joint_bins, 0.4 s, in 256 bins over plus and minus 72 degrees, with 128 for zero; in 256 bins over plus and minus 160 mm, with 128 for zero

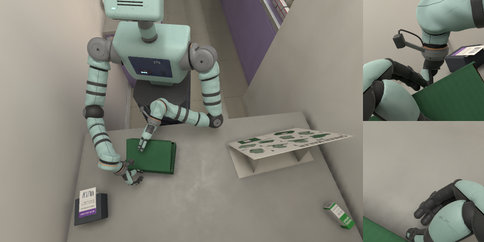R joints 55 20 -37 73 78 -89 79, 549 -6 856, -40 44 -80, 91 7 -41, 15, tips 13 26 104, 17 54 105, 3 54 105. L joints 39 26 -60 131 17 -104 118, 409 -16 938, 39 -40 -83, -91 -7 -40, 63, tips 13 -2 105, 17 -75 106, 4 -80 105. Torso joints 255. Base. Camera 627 245 1713, -42 -10 -90, -15 99 -4

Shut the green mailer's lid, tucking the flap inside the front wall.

128 128 128 128 128 128 128 52 128 128 128 128 128 128 128 128 128 126 132 110 122 92 138 137 178 129 127 128 128 130 128 128 130 128 128 128 128 128
